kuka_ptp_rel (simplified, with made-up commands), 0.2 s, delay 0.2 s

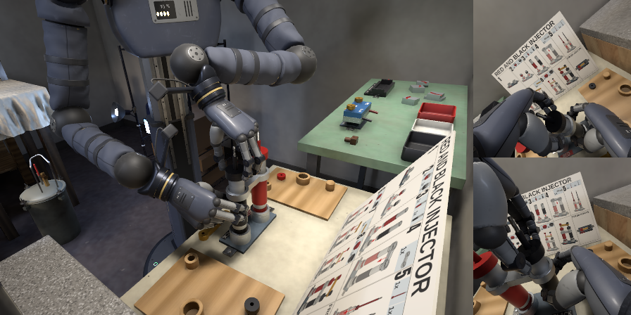R joints -3 15 -18 96 60 -39 12, 463 -41 105, -3 82 -58, 100 4 0, 30, tips 16 23 124, 24 69 125, 7 69 125, -10 43 56, -22 42 51. L joints 48 6 -78 100 12 -111 100, 459 -35 194, 0 0 -100, -91 -42 0, 47, tips 15 -16 124, 24 -78 125, 7 -78 125, -10 -40 66, -21 -39 59. Torso joints 838. Base. Camera 883 -253 475, -78 41 -47, 49 87 -6

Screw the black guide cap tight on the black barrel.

R: PTP_REL {A1 0.01, A2 0.03, A3 0.01, A4 -0.03, A5 0.10, A6 0.00, A7 -0.05}
R: GRIP(15.4)
L: PTP_REL {A1 0.01, A2 -0.12, A3 -0.01, A4 -0.12, A5 -0.01, A6 -0.01, A7 0.00}
L: GRIP(36.0)
L: SET_thumb({thumb_x 0.1, thumb_y -0.9, thumb_z 0.0})
